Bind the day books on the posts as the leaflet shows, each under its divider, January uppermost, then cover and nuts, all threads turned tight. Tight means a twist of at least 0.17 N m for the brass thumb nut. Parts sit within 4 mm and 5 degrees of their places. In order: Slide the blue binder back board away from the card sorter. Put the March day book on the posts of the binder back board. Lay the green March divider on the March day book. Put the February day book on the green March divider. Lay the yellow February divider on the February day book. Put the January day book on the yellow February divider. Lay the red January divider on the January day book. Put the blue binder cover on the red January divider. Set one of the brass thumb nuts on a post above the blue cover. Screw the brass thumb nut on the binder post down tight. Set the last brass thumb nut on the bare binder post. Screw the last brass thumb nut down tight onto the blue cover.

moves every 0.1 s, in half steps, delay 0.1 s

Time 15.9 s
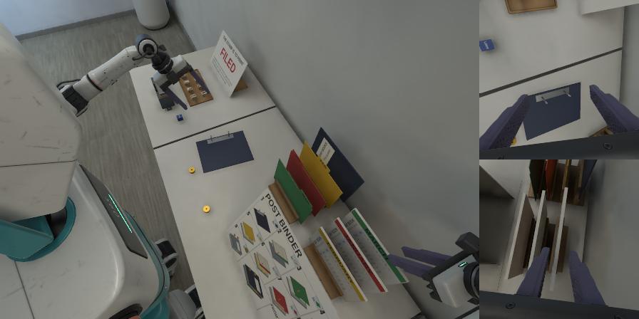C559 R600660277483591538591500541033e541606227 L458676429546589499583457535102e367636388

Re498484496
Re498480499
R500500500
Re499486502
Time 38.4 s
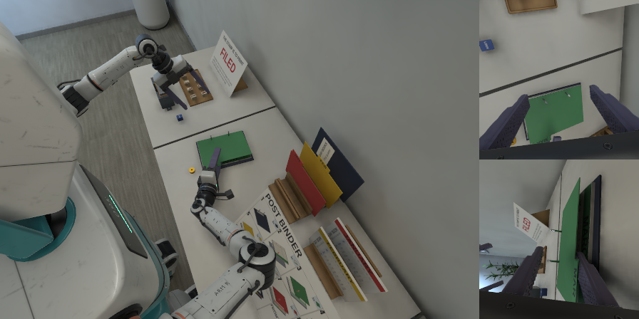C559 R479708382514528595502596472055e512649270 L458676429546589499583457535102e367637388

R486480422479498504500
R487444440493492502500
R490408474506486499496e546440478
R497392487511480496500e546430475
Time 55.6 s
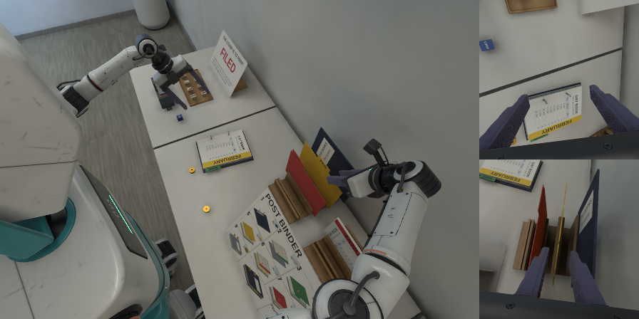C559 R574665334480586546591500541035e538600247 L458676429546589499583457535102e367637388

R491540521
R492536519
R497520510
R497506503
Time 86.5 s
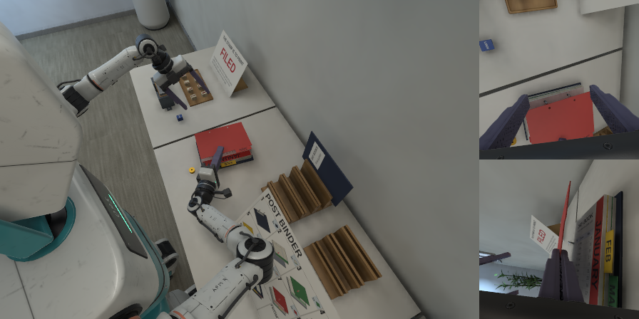C559 R482700385524513596505599486001e508650273 L458676429546589499583457535102e367637388

hold
hold
R503506500
R503512500
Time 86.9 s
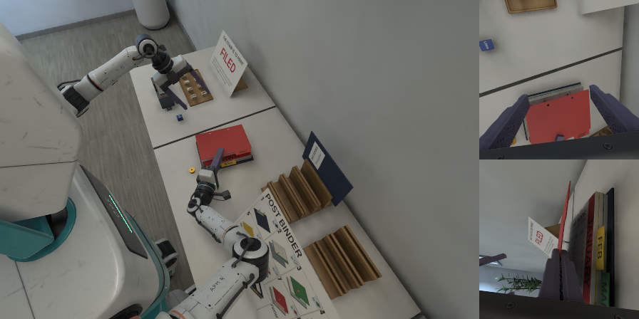C559 R482702385524513596504599486001e507651273 L458676429546589499583457535102e367637388

R501514498
R498514499
R498516499
R500518500
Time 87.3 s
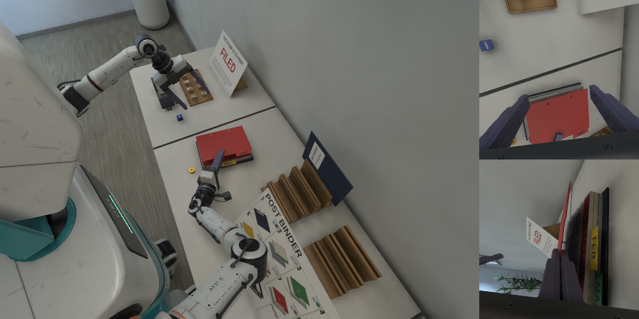C559 R483705385524513596504599486001e506652273 L458676429546589499583457535102e367637388

hold
hold
R500500500
hold
R500500500500500500519
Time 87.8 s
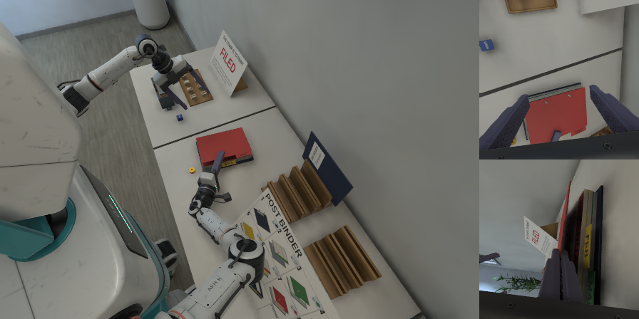C559 R483707385524513596504599486001e505654273 L458676429546589499583457535102e367637388

hold
hold
hold
hold
hold
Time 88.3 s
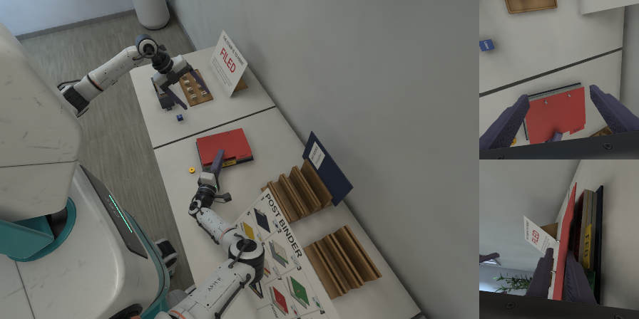C559 R483707385524513596504599486020e505654273 L458676429546589499583457535102e367637388

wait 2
R501502498487500503500
R501502496477500507500
R497500487470500509500
R492498475465500508500e536450506
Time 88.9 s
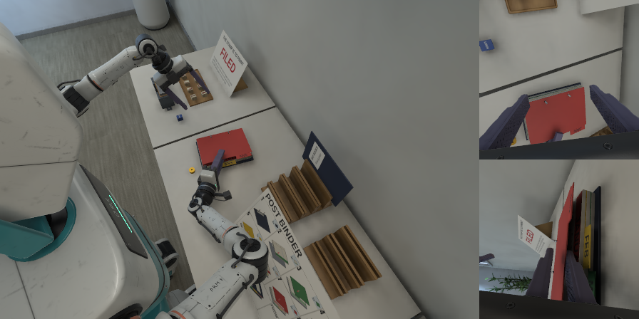C559 R483707384524522595502597477020e508651273 L458676429546589499583457535102e367637388

R488484454471496504500e544444497
R488464441479492501503e551444485
R506436464491484492500e554434482
R524412496501476483500e554418482
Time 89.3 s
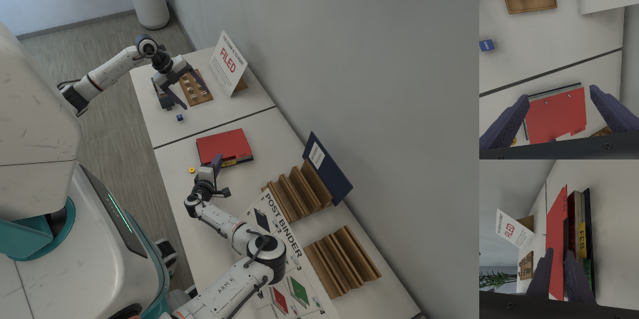C559 R481703375520542588500590457020e517640272 L458676429546589499583457535102e367637388

R537408512503472477500e550412476
R544414513503470477500e544412471
R549420509503470477500e538406469
R553424507502470476503e531410466
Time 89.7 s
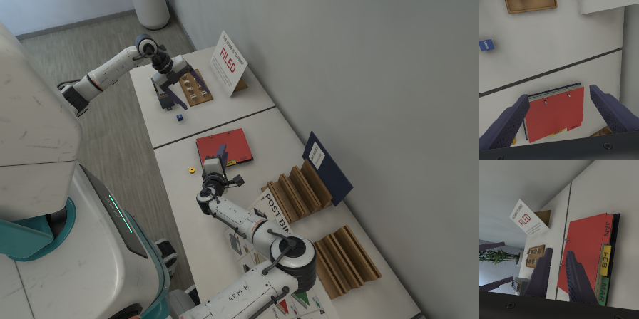C559 R488684376508539592522589460023e528621267 L458676429546589499583457535102e367637388

R557428503500472474500e527420457 Le500500500
R561432498499472473500
R566438492499472473500
R570440490497474475503
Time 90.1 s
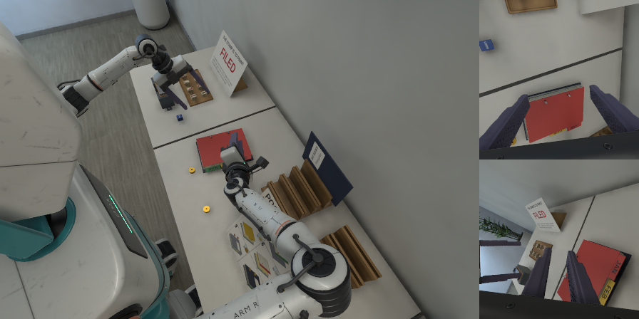C559 R500668376496538592547583468026e534603258 L458676429546589499583457535102e367637388

R572444484496474473500
R573446480496474471500
R576450474494476472500
R576456469496476473500
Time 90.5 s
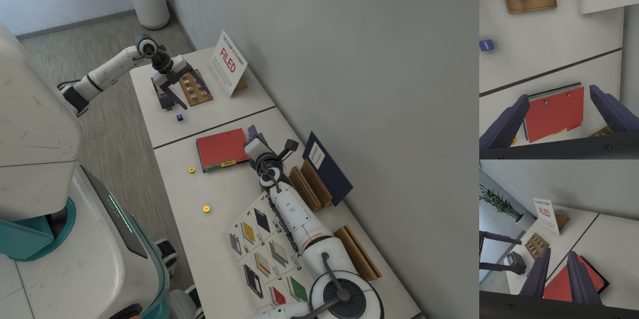C559 R516656373486542589568570478029e537593247 L458676429546589499583457535102e367637388

R579460466494476472500
R581466460494476472504
R582468456494476472500
R583476452493476471505
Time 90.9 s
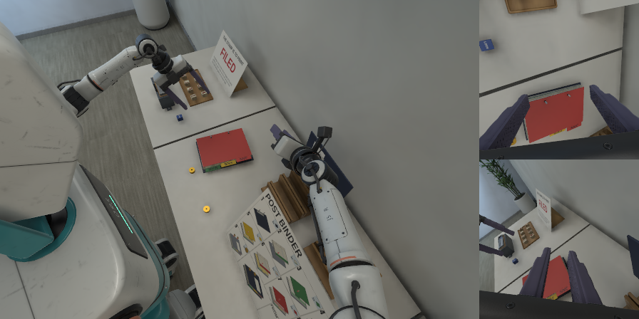C559 R533646366480549585584553490029e539592237 L458676429546589499583457535102e367637388

R581480448493476471500
R582484443491476472500
R583492439491476472500
R581498435491476472500
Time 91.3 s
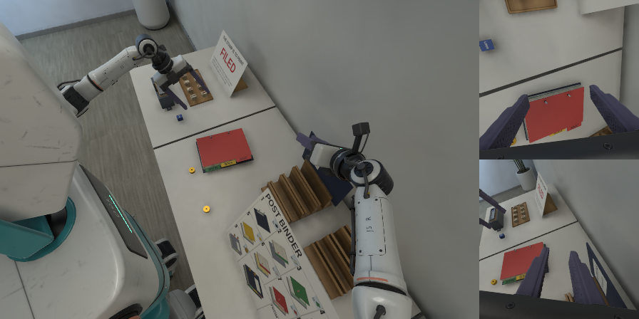C559 R552642354477558578595532504034e540593233 L458676429546589499583457535102e367637388

R578506432490474474500
R575512430490474474500e498502512
R571522426490474474500e500502516
R565528427490474474500
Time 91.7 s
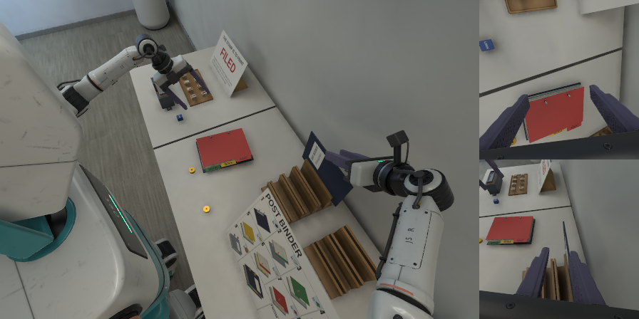C559 R570643339475568569597514521034e540595233 L458676429546589499583457535102e367637388

R551540438491476480500
R535542457491480485500
R518528478
R505510494497496497500
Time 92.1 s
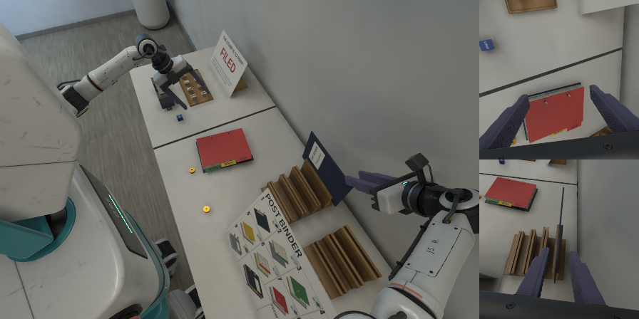C559 R581650326475576560593501538034e540598238 L458676429546589499583457535102e367637388

hold
hold
R493516515
R489532527500500500495
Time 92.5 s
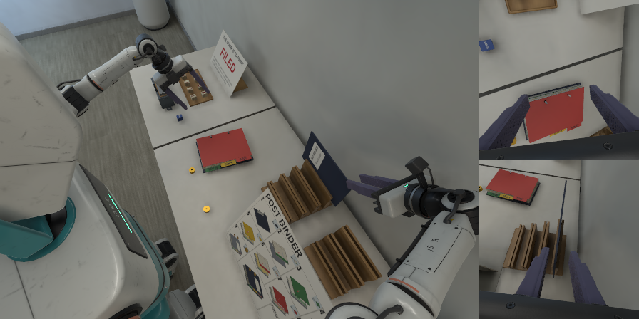C559 R582652325474577559592500540034e539599239 L458676429546589499583457535102e367637388

R488540531
R490538528501502498489
R490534528
R491530524500500500500
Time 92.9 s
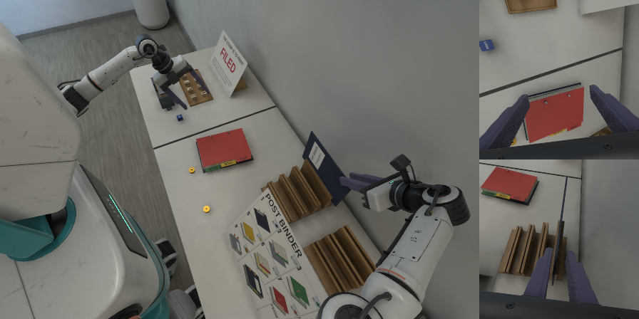C559 R579659331475577559592500539023e539602242 L458676429546589499583457535102e367637388

R493518515
hold
R501500498
R501500498500500500477
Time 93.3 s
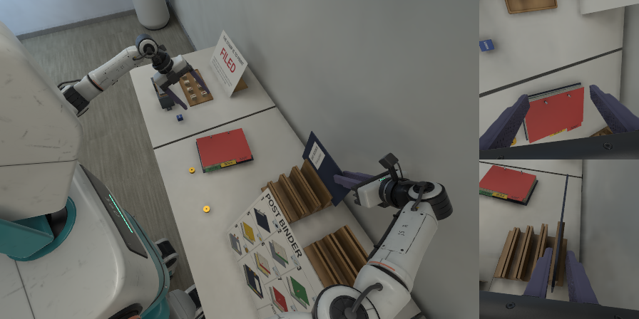C559 R578663334475577559592500539023e539604245 L458676429546589499583457535102e367637388

hold
hold
hold
hold
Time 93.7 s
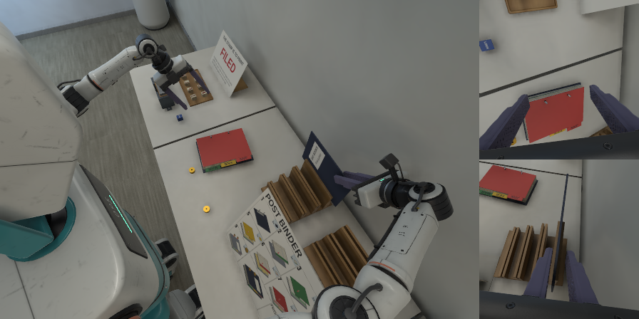C559 R578663334475577559592500539013e539604245 L458676429546589499583457535102e367637388

hold
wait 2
R500470500
R499440502502502501500
R490424510502506510500
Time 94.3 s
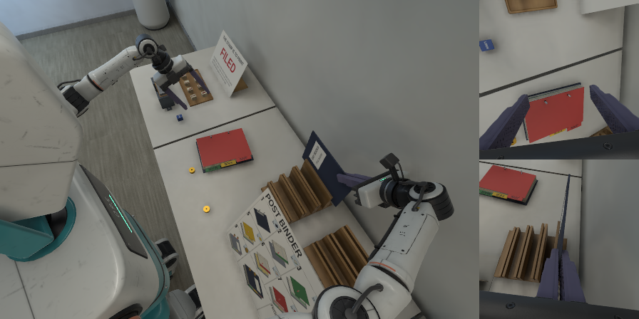C559 R578661334475577559592500539004e539603245 L458676429546589499583457535102e367637388

R480428518505510519500
R472440528507514526500
R464454535509518530500
R460464537509520530500e504492485
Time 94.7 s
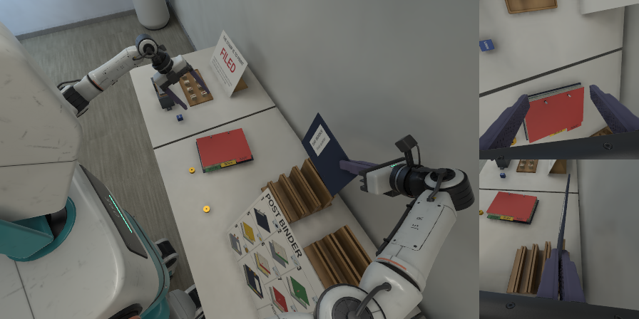C559 R574646338470572563594511533004e538598245 L458676429546589499583457535102e367637388

R458468538508520532500
R455472543506520531500
R452476546506520531500
R449478546506522531500
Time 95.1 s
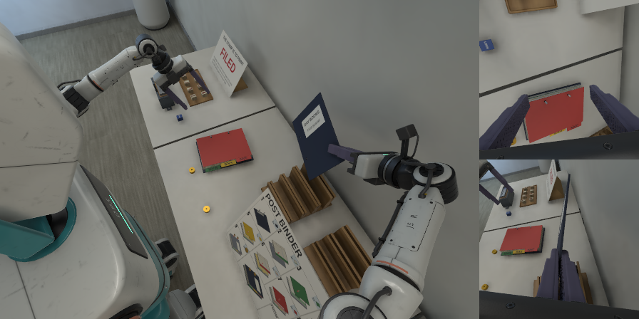C559 R565640346465561571593531519004e539597242 L458676429546589499583457535102e367637388

R446482547503522531500
R442484549503522531500
R438488550504522529500
R434492552503522528500e499492494
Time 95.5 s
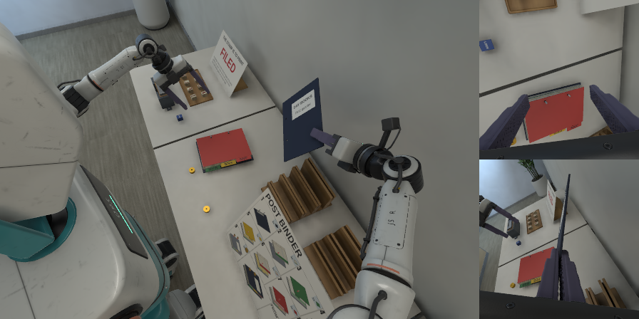C559 R553636357465551579585552504004e539597239 L458676429546589499583457535102e367637388

R431496552503522528500e497486503
R427500554503524528500e496488507
R423508553501526527500
R419514552503526525500
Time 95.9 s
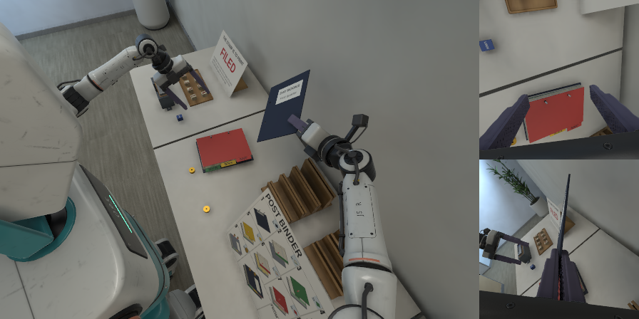C559 R538635369470542586572569491004e539595239 L458676429546589499583457535102e367637388

R418522550503526525500
R417528546504526524500
R416534543505526522500
R417544536505528519500
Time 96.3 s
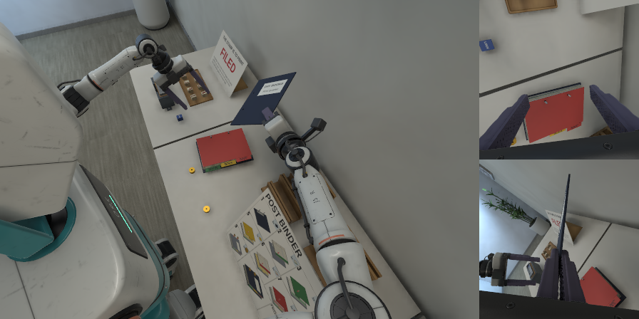C559 R520640380481536591554581479004e537592247 L458676429546589499583457535102e367637388

R420552528505528519500
R423556522507528516500
R426562515509526515500
R428568509510526513500
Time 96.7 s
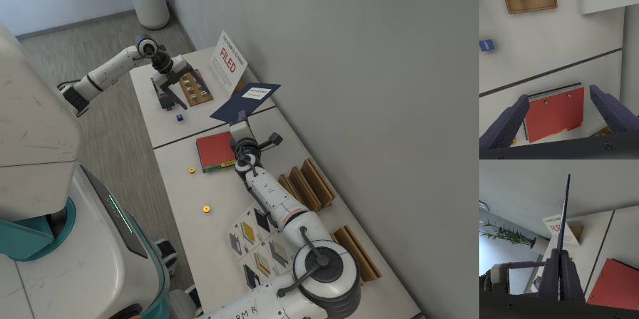C559 R502651386497531595536589472004e532597261 L458676429546589499583457535102e367637388

R433570503513528513500
R437576495513528513500e456608551
R444578490514528511500e445608545
R449582484512526510500e435612535
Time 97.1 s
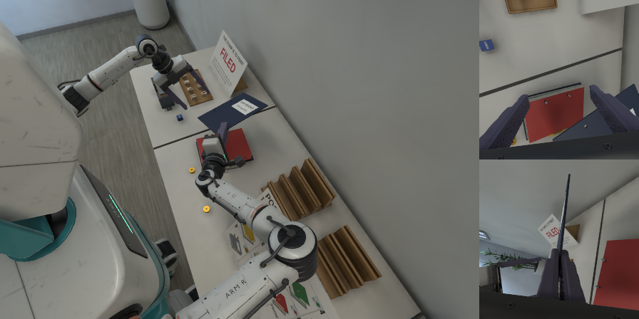C559 R487667387514524596521594474004e525618273 L458676429546589499583457535102e367637388

R454586481514526509500e429608524
R459588477514524509500e422602517
R463590475514522509500e420594507
R474586479511518506500e428582493
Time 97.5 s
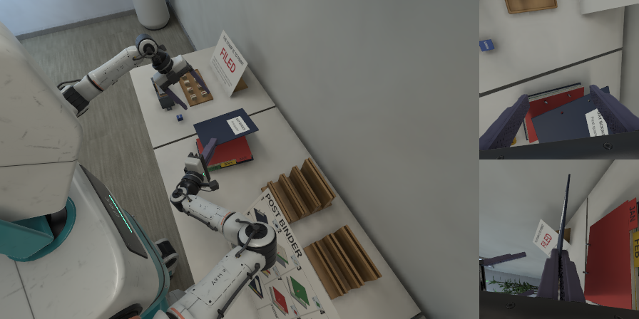C559 R476686382532515593509598481004e509642279 L458676429546589499583457535102e367637388

R483576483507512504500e440574479
R493548489e467544481
Re491514492
hold
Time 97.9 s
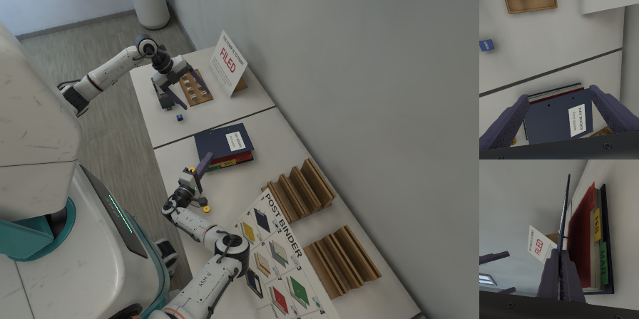C559 R472701379541511591504599486004e496657276 L458676429546589499583457535102e367637388

hold
R500504500
R501510498
R500514497
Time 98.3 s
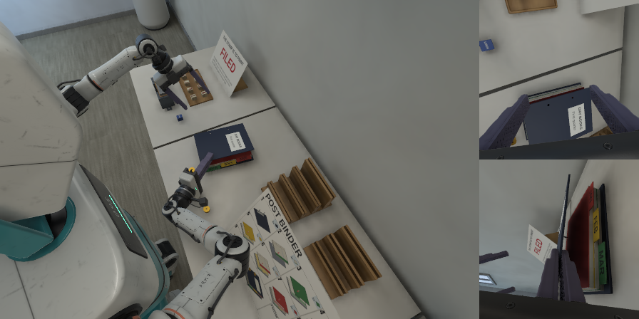C559 R472702379541512591504599486004e496657276 L458676429546589499583457535102e367637388

R501514498
R500514500
R500516500
R497512500
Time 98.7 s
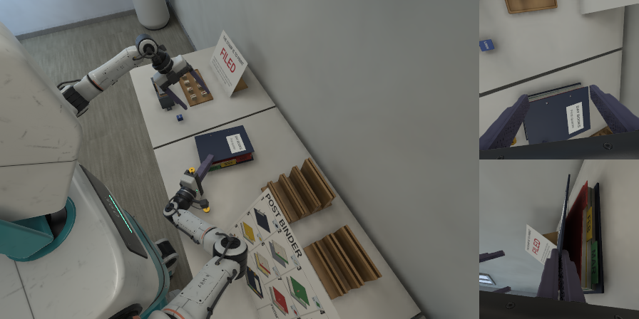C559 R473705378541511591504599486004e495659276 L458676429546589499583457535102e367637388

R500504500
hold
hold
hold
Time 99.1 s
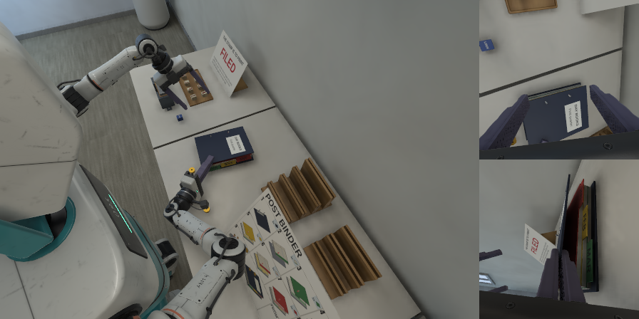C559 R472706378541512591504599486004e494659275 L458676429546589499583457535102e367637388

R500498500500502500514
hold
hold
R500500500
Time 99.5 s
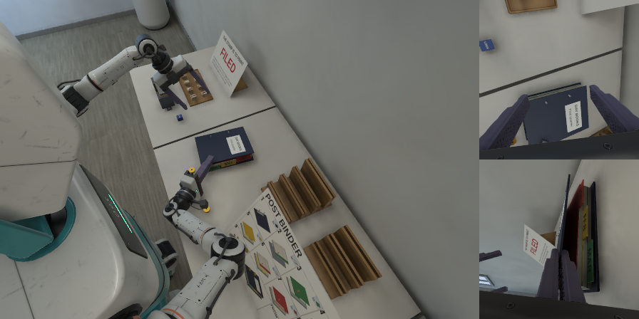C559 R473706379541512590504599485014e493659276 L458676429546589499583457535102e367637388

hold
hold
R498502499491500505500 L499504494496490505500
R498502496480500509500 L499506489494478508492
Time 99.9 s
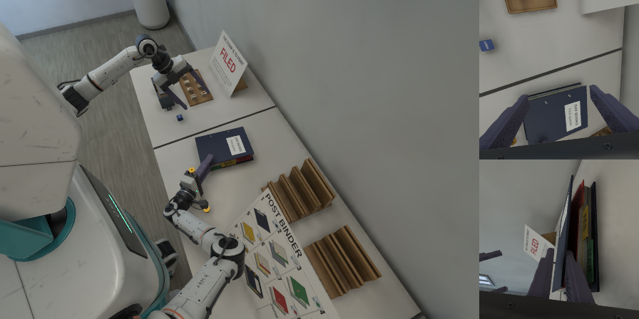C559 R473707378541513590504599485018e493660276 L458676429546589499583458536102e367637388

R498500490473500511500 L497510482492472509500
R489500478470500514500e534476499 L492514475493468512484
R478496451473500514500e535482492 L487516469491468514500
R473486429476500511500e535488485 L483518463490468512491
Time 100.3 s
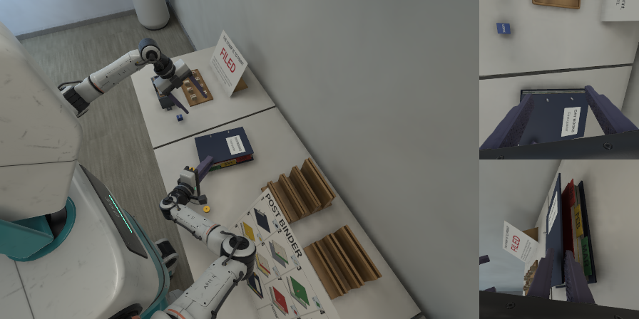C559 R471706375539534585494593465018e499656275 L457679424538592504576467556086e367637388

R502462437478500508500e549476481 L478522454490466512500
R542438462481502508500e562456481 L476528447491466514491
R569436479481502508500e570442477 L475532436491468514500
R578442486480500509500e568436473 L474536427490468512491
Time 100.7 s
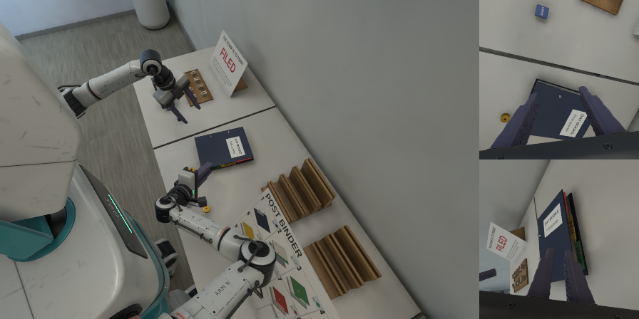C559 R474697363536550578488586450018e510650272 L452684414528596505562478576068e365638387

R583446490480500509500e565432471 L475540420491466514500
R584448491478500508500 L480542417493466512492
R586448490480500509500 L487544417493466512500
R583448490478498511500 L495544421493466512497
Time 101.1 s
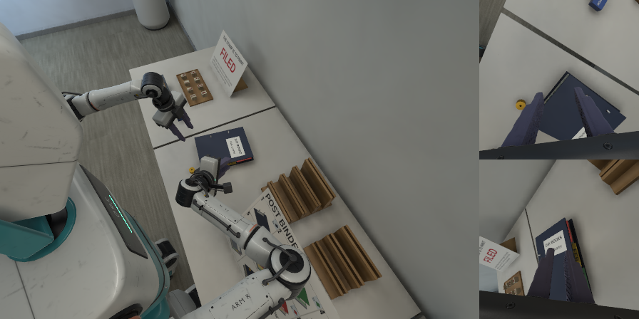C559 R492685361532565569483576437018e525635265 L447693396518598506542487590051e362642384

R581448489478498511500 L502544424493466512500
R583446487481498510500 L506544430493466512500
R579444485483496512500 L509546435493466512500
R578442483486494511500 L512550440493468512500
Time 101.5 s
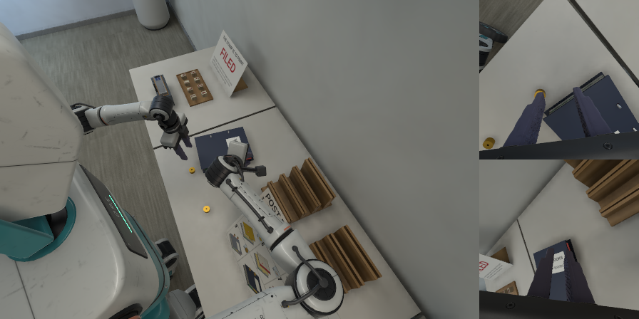C559 R510673358525577559479564426018e534621257 L448703380507600504518495598048e368651381

R576442482488494511500 L514554452492472509500e534524487
R576442479490494512500 L512554466495478506500e523516491
R577444478494494511500 L507534485497488503500
R579448479497494510500 L502512494
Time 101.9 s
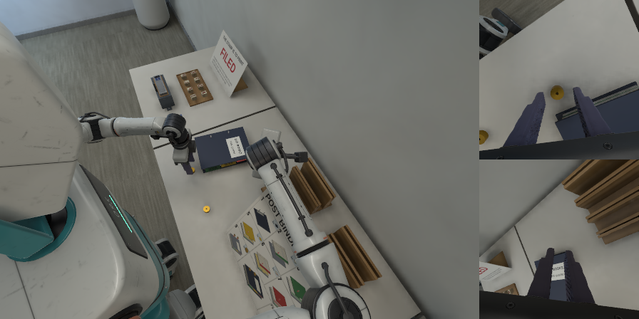C559 R527660354515583553478556420018e538611247 L451714371500600500499500600048e376657378

R572460484499494507500
R559472488500496503500
R533488494
R511496499500500500500
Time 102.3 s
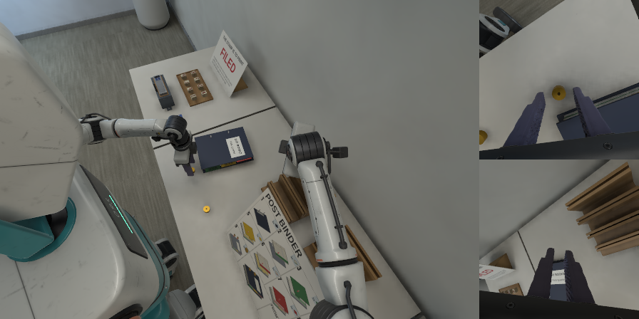C559 R541652351509584553478554419018e540608241 L451715370500600500498500600048e376658377

hold
hold
hold
hold
L500510500502500501497
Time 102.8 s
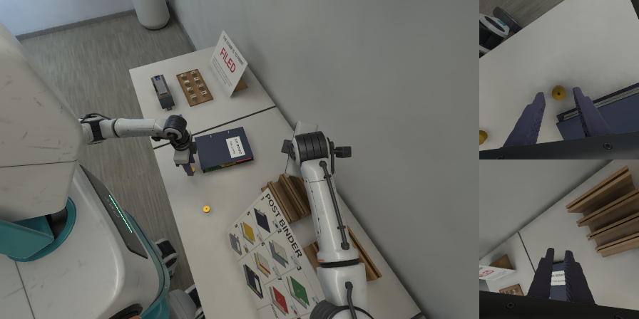C559 R542652351509584553478554419018e540608241 L451715370500600500499500600048e376658377

L498522499502500501490
L498524499
L500518500
L502510501
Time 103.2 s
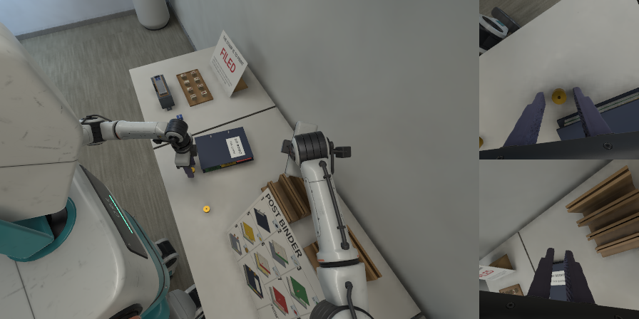C559 R542652351509584553478554419018e540608241 L450719370500600500498500600039e376659376

hold
L500500500
L500500500500500500462
hold
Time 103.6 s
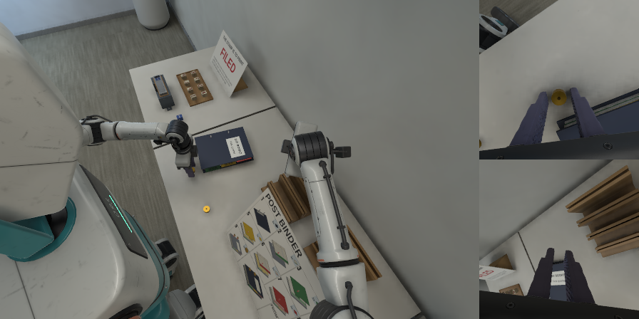C559 R542652351509584553478554419018e540608241 L451720370500600500499500600028e376659376

hold
hold
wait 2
L499468504500496497500
L501438511500492497500
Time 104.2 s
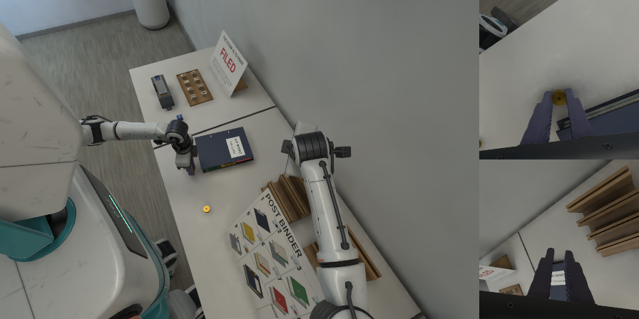C559 R542652351509584553478554419018e540608241 L450719370500600500498500600022e376659376

L504432529500480497500
L512444546498470496500e505468525
L523458560499464494500e514470524
L538470567499462494500
